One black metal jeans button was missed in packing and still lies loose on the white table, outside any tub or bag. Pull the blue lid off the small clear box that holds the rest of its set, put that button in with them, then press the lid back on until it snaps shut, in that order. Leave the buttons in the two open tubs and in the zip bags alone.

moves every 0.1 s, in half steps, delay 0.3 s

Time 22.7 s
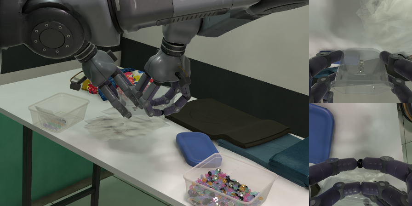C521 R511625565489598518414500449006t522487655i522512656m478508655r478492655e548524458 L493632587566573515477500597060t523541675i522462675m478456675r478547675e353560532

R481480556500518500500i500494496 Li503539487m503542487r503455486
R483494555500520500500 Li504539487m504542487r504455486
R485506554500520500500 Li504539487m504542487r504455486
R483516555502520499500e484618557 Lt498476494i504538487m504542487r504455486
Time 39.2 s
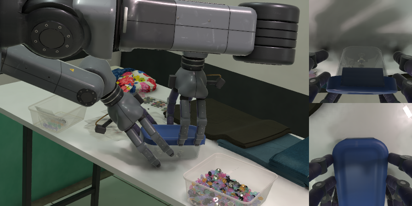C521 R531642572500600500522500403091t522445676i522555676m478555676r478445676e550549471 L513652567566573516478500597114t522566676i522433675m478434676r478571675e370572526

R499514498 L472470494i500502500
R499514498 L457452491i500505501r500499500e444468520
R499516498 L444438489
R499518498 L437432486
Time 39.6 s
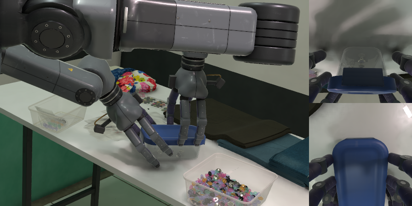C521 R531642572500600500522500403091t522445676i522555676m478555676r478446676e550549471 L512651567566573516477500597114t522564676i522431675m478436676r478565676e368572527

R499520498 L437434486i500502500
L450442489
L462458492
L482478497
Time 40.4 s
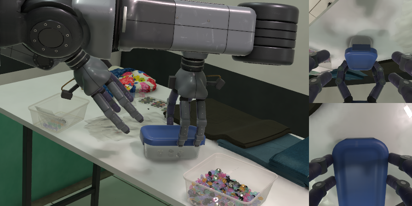C521 R531642572500600501522501403091t522445676i522555676m478555676r478446676e550550471 L491628562567573516477499597109t522564676i522436676m478436676r478564676e343559532

hold
L499504506
hold
hold
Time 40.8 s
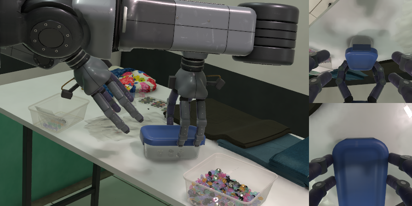C521 R531642572500600501522501403091t522445676i522556676m478555676r478446676e550550471 L491629562566573516478500597109t522564676i522436676m478436676r478564676e343559532

hold
R499508498
R499498498
R499490498500502500500
R502480499500506500500
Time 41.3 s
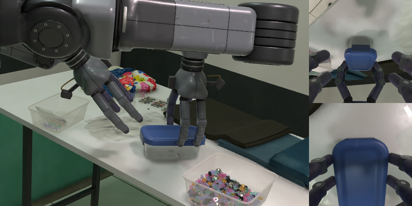C521 R531642572500600501522501403091t522445676i522556676m478555676r478446676e550550471 L491629562566573516478500597109t522564676i522436676m478436676r478564676e343559532

R510478500500516500500
R517486499500528500500
R520494499500534500500
R521498501500536500500
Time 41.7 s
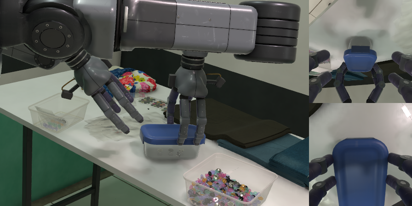C521 R531640571500600500521500402091t522445676i522555676m478555676r478445676e550548470 L491629563566573515478500597109t522564676i522436676m478436676r478564676e343559532

R520498499500536500500
R519498498500534500500
R519500498500534500500
R520500499500536500500
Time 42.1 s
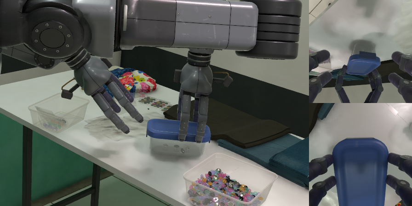C521 R535639571500600500496500400091t522445676i522555676m478555676r478445676e550547470 L491629562566573515478500597109t522564676i522436676m478436676r478564676e343559532

R520500499500536500500
R520498499500534500500
R520498499500534500500
R520498499500534500500
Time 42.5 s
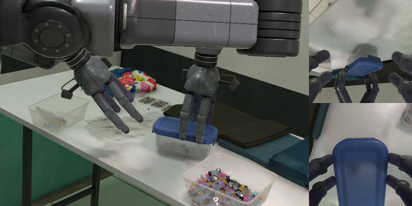C521 R539639571500600500469500405091t522445676i522555676m478555676r478445676e550546469 L491629562566573515478500597109t522564676i522436676m478436676r478564676e343559532

R519500498500534500500
R519502498500534500500
R517508499500528500500
R510512500500520500500
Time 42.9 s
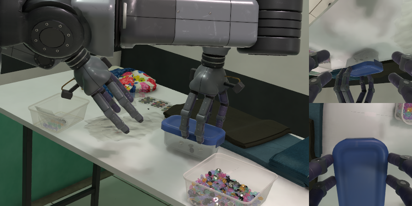C521 R544639571500600500445500417091t522445676i522555676m478555676r478445676e550545469 L491629562566573515478500597109t522564676i522436676m478436676r478564676e343559532

R504514499500510500500
R503512500
hold
hold
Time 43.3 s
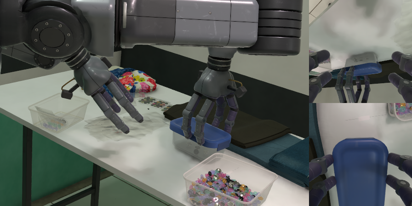C521 R547640571500600500428500431091t522445676i522555676m478555676r478445676e550545469 L491629562566573515478500597109t522564676i522436676m478436676r478564676e343559532

hold
Rt500515499i500477498m500477498r500523498
R499500498500502500500t500499500i500500501m500500501r500500501
Rt500499500i500501500m500501500r500499500
R500502500500500500500t500498500i500502500m500502500r500498500
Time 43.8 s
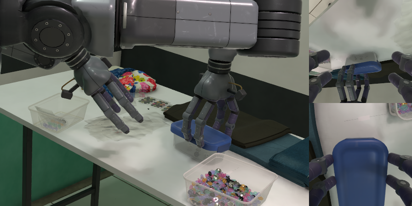C521 R548642571500600500427500431091t522445676i522555676m478555676r478445676e550546469 L491629562566573516478500597109t522564676i522436676m478436676r478564676e343559532

R500502500t500497500i500503500m500503500r500497500
Rt500496500i500503500m500503500r500497500
Rt500497500i500503500m500503500
Ri500501500m500501500r500498500
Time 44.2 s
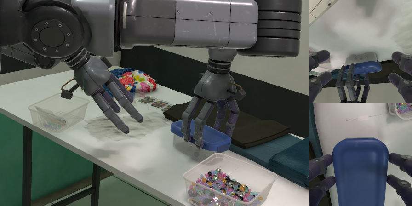C521 R548642571500600500427500432097t522443676i522558676m478558676r478443676e550546469 L491629562566573516478500597109t522564676i522436676m478436676r478564676e343559532

R500488500t500493500i500507500m500507500r500492500
R500470500t500489500i500511500m500511500r500488500
R500444500
R497420500i500506499
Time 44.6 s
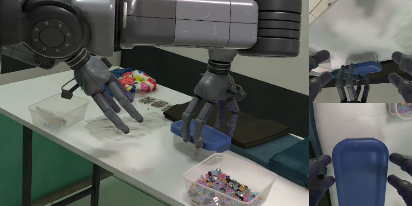C521 R548642571500600500427500432103t522439676i522561677m478561677r478440676e550546469 L491629562566573515478500597109t522564676i522436676m478436676r478564676e343559532

R497406500i500502499m500502499
R499404498
R500412500
R500432500
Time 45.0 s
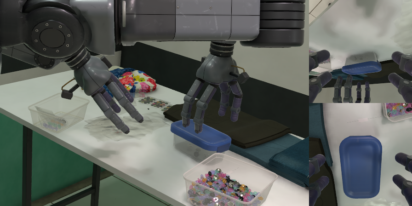C521 R548628571500600500427500432124t522429676i522572676m478571677r478429676e550541467 L491629562566573515478500597109t522564676i522436676m478436676r478564676e343559532

R500456500
R500482500 L500500500
R500498500
hold
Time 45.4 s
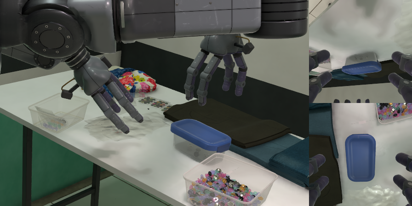C521 R548611571500600500427500432124t522429676i522572676m478572676r478428676e550536465 L491629562566573515478500597109t522564676i522436676m478436676r478564676e343559532

hold
hold
hold
hold
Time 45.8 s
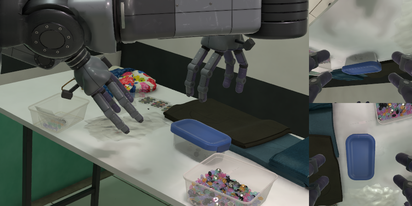C521 R548610571500600500427500432124t522429676i522572676m478572676r478428676e550536465 L491629562566573515478500597109t522564676i522436676m478436676r478564676e343559532

hold
hold
hold
hold
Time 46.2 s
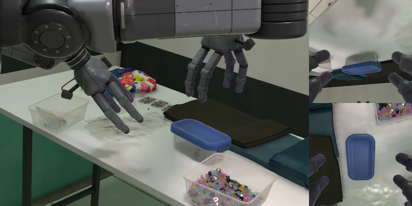C521 R548610571500600500427500432124t522429676i522572676m478572676r478428676e550536465 L491629562566573515478500597109t522564676i522436676m478436676r478564676e343559532

hold
hold
hold
hold
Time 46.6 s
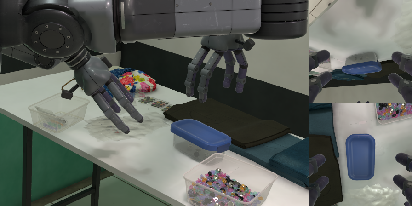C521 R548610571500600500427500432124t522429676i522572676m478572676r478428676e550536465 L491629562566573515478500597109t522564676i522436676m478436676r478564676e343559532

done
